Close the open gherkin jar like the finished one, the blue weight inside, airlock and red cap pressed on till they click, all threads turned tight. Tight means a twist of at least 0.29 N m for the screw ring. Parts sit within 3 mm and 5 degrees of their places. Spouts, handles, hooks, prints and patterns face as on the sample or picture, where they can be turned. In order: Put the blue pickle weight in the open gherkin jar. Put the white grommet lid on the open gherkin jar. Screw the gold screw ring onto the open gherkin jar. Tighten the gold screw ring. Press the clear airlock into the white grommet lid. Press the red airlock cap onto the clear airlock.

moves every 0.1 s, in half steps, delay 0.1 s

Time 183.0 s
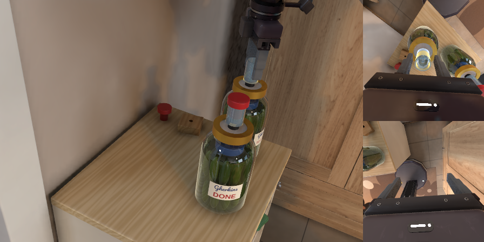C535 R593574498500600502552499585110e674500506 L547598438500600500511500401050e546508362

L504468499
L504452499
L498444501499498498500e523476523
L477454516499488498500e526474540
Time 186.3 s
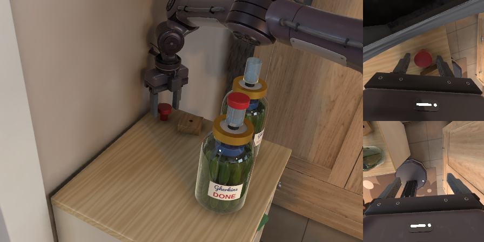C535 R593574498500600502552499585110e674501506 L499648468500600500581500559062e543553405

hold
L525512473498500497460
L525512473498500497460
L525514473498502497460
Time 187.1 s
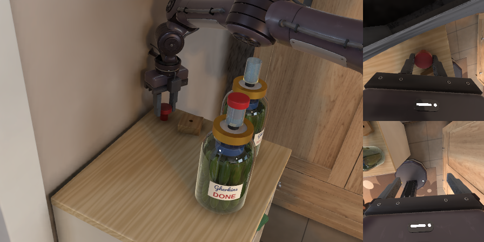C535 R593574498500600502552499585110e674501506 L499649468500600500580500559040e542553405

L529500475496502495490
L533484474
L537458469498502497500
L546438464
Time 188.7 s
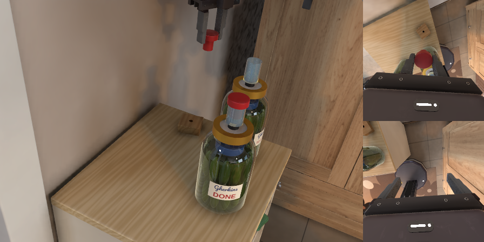C535 R593574498500600502552499585110e674500506 L526583452500600501581500559040e552504374

L581476447e512484476
L585496446e498500474
L574508452
L560514461
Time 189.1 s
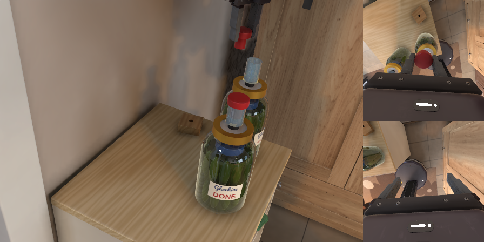C535 R593574498500600502552499585110e674501506 L541580442499600501581500559040e554500364

L543516474
L526516485500500500500
hold
L508504497
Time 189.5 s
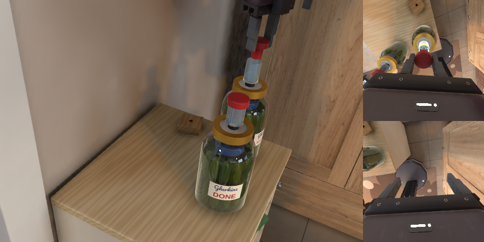C535 R593574498500600502552499585110e673501506 L548583437499600500581500559040e552502358

hold
hold
L502512499
L501524502
L501534502499500498500
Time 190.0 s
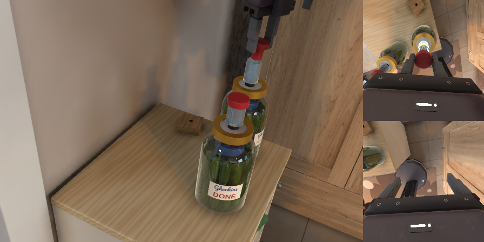C535 R593574498500600502552499585110e674501506 L548584438500600501581500559040e552502359

L503536498
L505530496502506499500e489512531
L505520496502514499500
L505512496500524500500
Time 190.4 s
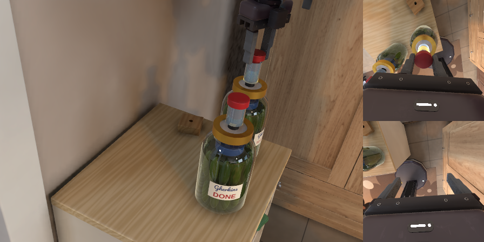C535 R593574498500600502552499585110e674501506 L547591438500600500582500558040e550504360

L505510496500532500500
L504508499500536500500
L506508498499534498500
L505508496499520498500
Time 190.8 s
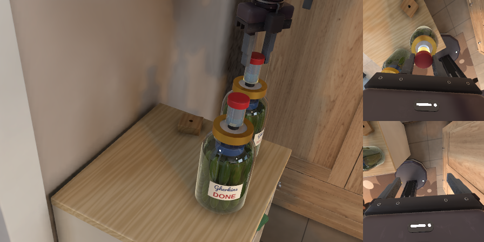C535 R593574498500600502552499585110e674501506 L547593438500600500594500535040e550504361

hold
L505500496
L505500496500500500500
hold
L505506496
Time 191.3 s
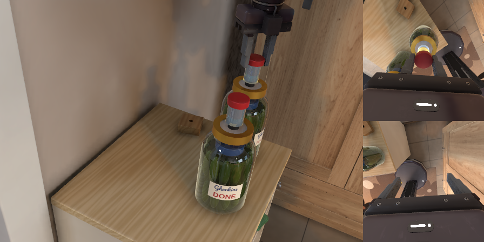C535 R593574498500600502552499585110e674500506 L547593438500600500595500530040e550504361

L506510498
L505514496
L505518496
L505524496
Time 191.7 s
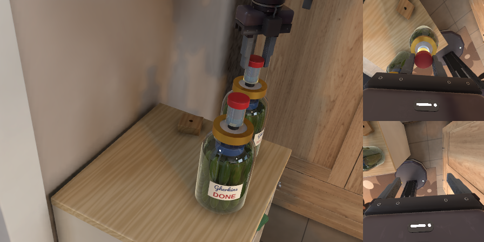C535 R593574498500600502552499585110e674500506 L547594438500600500595500530040e550504361

L506528495
L506532495
L506536495
L506536495
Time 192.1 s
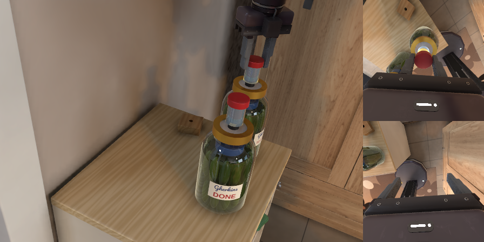C535 R593574498500600502552499585110e673500506 L547595438499600501595500530041e549505361

hold
hold
hold
L506520495e495508529
L506512495498502497517
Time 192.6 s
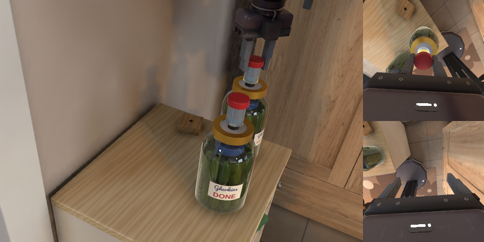C535 R593574498500600502552499585110e673501506 L547596438500600501595500530040e549505361

L506508495
L506504495499500498520
L506502495
hold
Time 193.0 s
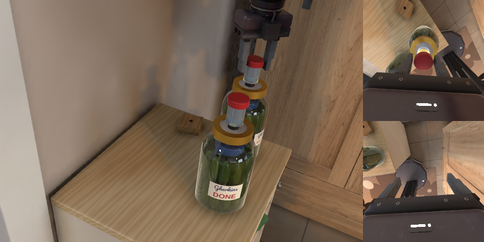C535 R593574498500600502553499585110e673501506 L547596438500600500595500530060e549505361

hold
L505498496
L503486498
L503472498
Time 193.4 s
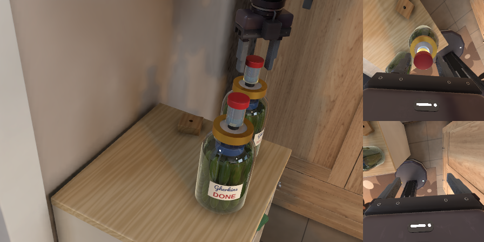C535 R593574498500600502552499585110e674501506 L548595438500600500595500530060e550504361

L506448495
L511432489
L525436470e521480494
L537454453
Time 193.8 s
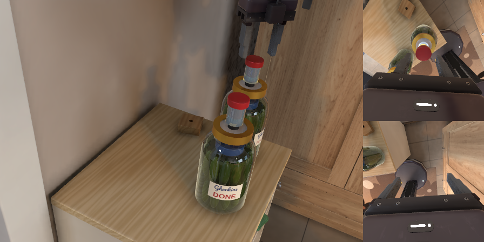C535 R593574498500600502552499585110e674501506 L548585437500600500595500530060e553501358

L541476445
L539494446
L529502459
L519502475
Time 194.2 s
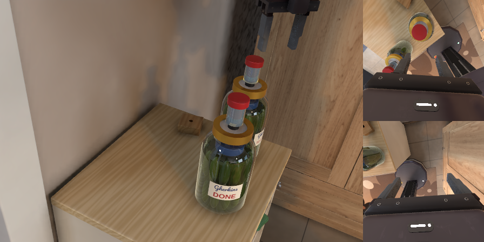C535 R593574498500600502552499585110e674500506 L555578427500600500595500530060e556500347

L513502490
hold
hold
L506500498
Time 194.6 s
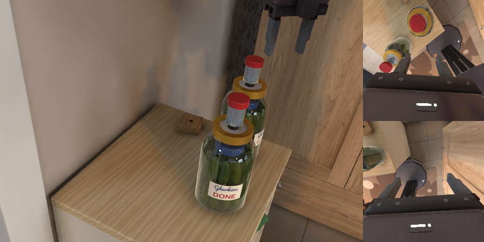C535 R593574498500600502552499585110e673500506 L557578424500600500595500530060e556501344

hold
hold
hold
hold
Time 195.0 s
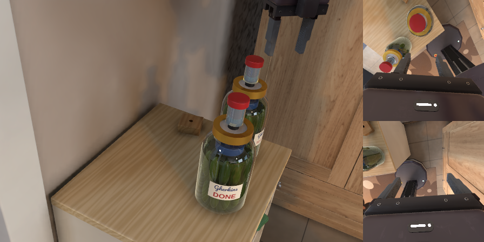C535 R593574498500600502552498585110e673500506 L557578423500600500595500530060e556501344

hold
hold
hold
hold
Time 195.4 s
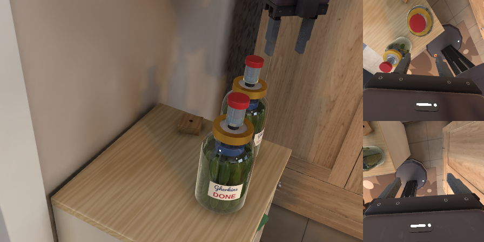C535 R593574498500600502552499585110e673500506 L557578424500600500595500530060e556501344

done
